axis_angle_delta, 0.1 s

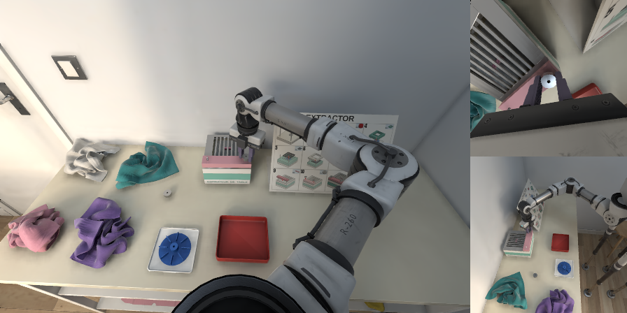R 779 -17 138, 0 0 -100, -47 -88 0, 27. Base. Head 2 46. Camera 251 3 678, 70 3 -72, 4 -100 0

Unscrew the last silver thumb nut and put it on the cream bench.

position: 0.0 0.1 0.1; rotation: 0.02 0.00 1.00 31.3; gripper: 1.7
base: 0.0 0.0 0.0
head: -0.1 -0.1
